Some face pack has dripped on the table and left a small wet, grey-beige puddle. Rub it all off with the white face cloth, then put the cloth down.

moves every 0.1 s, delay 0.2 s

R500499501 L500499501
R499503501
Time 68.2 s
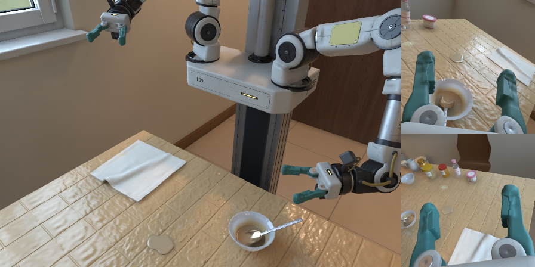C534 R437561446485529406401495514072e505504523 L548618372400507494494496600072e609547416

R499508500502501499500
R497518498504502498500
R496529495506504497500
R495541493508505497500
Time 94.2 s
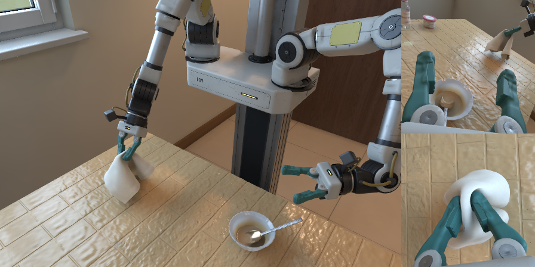C534 R446635415470578445412500548004e491528472 L548618371400507494494495600072e609547416

hold
hold
hold
hold
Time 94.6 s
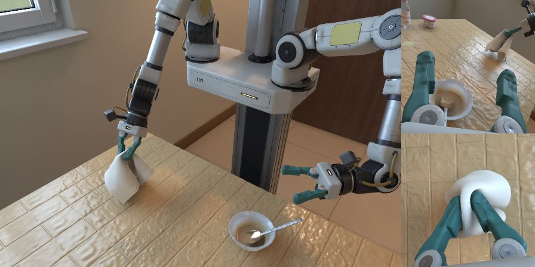C534 R446635415470578445412500548004e491528472 L548618371400507494494495600072e609547416

hold
hold
hold
hold
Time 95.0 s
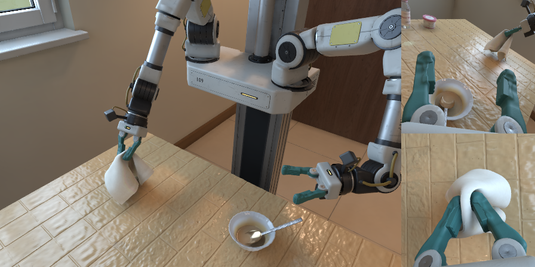C534 R446635415470578445412500548004e491528472 L548618371400507494494495600072e609547416

hold
hold
hold
hold
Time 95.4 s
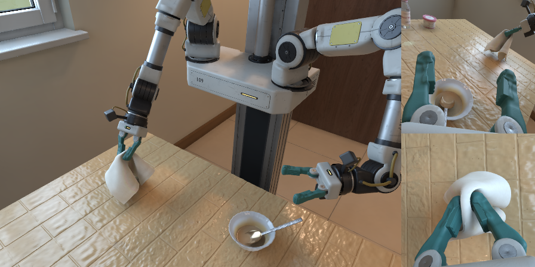C534 R446635415470578445412500548004e491528472 L548618371400507494494495600072e609547416

hold
hold
hold
hold
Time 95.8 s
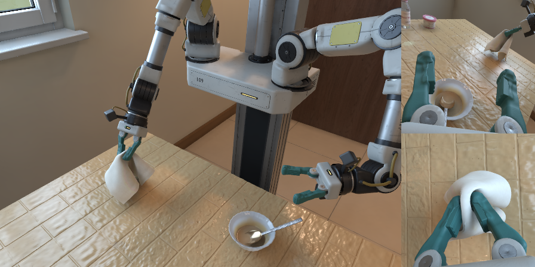C534 R446635415470578445412500548004e491528472 L548618371400507494494495600072e609547416

hold
hold
hold
hold
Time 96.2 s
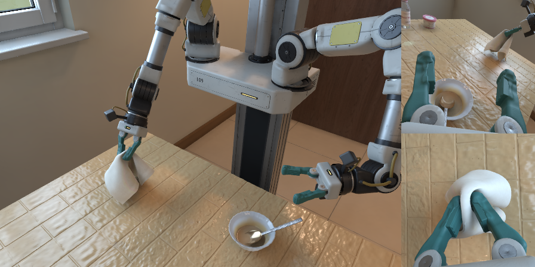C534 R446635415470578445412500548004e491528472 L548618371400507494494495600072e609547416

hold
hold
hold
hold
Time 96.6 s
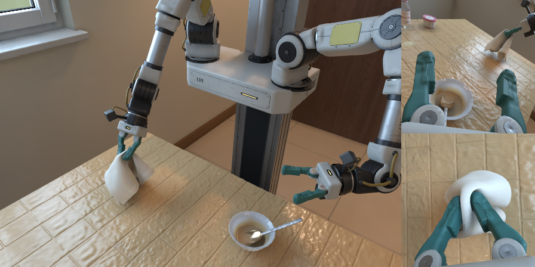C534 R446635415470578445412500548004e491528472 L548618371400507494494495600072e609547416

hold
hold
hold
hold
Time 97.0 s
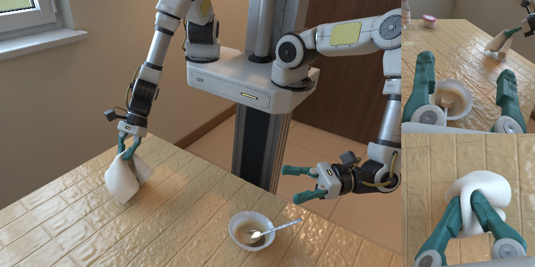C534 R446635415470578445412500548004e491528472 L548618371400507494494495600072e609547416

hold
hold
hold
hold
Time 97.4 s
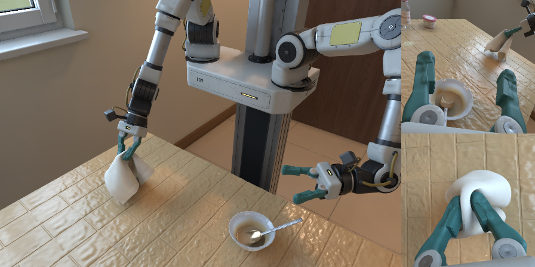C534 R446635415470578445412500548004e491528472 L548618371400507494494495600072e609547416

hold
hold
hold
hold
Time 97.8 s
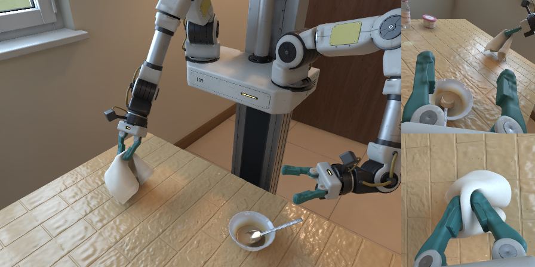C534 R446635415470578445412500548004e491528472 L548618371400507494494495600072e609547416

hold
hold
hold
hold
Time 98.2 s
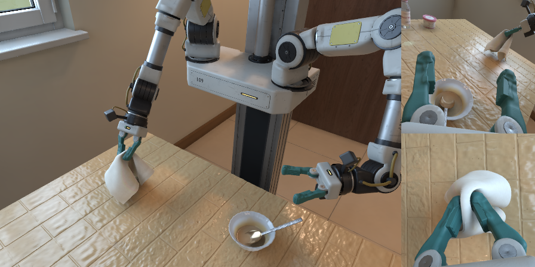C534 R446635415470578445412500548004e491528472 L548618371400507494494495600072e609547416

hold
hold
hold
hold
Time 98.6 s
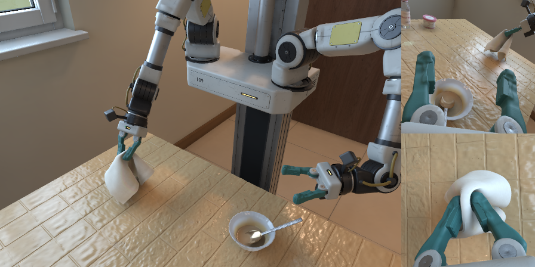C534 R446635415470578445412500548004e491528472 L548618371400507494494495600072e609547416

hold
hold
hold
hold
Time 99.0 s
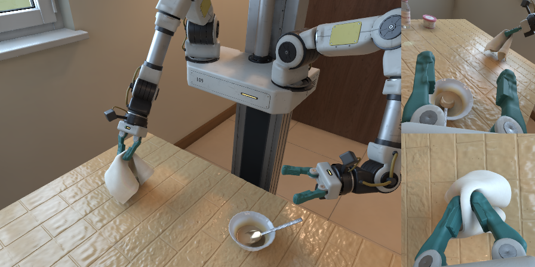C534 R446635415470578445412500548004e491528472 L548618371400507494494495600072e609547416

hold
hold
hold
hold
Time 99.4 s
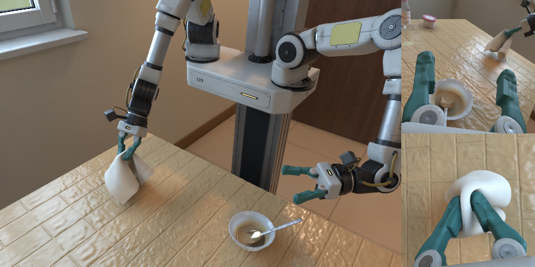C534 R446635415470578445412500548004e491528472 L548618371400507494494495600072e609547416

hold
R499499496
R497499489499499500500
R495499476498498501500
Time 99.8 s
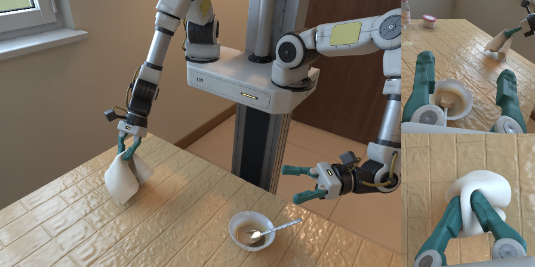C534 R445635414470578445412500548004e491528472 L548618372400507494494495600072e609547416

R493499465498496501500
R491499454497495502500
R490498448496495502500
R490498444496495502500
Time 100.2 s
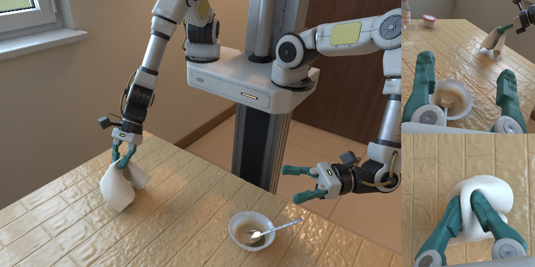C534 R443635401472576442410500544004e486533469 L548618371400507494494495600072e609547416

R491498444495494502500
R496501448495494502500
R504506454496495501500
R516512464497497501500
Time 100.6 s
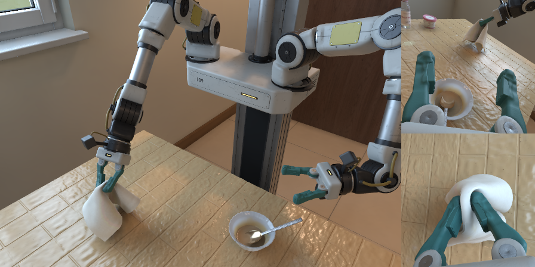C534 R440636379474573436407500537004e477545465 L548618371400507494494495600072e609547416

R524517474
R531521482
R532523487
R529522491
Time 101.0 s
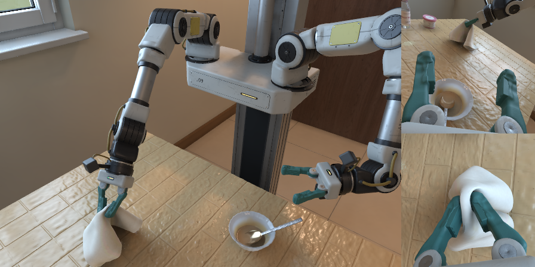C534 R449644366476571434406500535004e480557460 L548618371400507494494495600072e609547416

R524520493
R519519495
R516520496
R512519497
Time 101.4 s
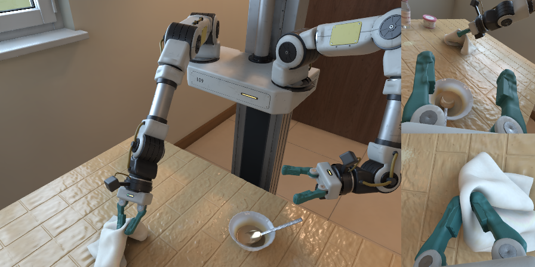C534 R458653363475571434406500535004e489566456 L548618371400507494494495600072e609547416

R510517498
R507515499
R505514500
R503512501
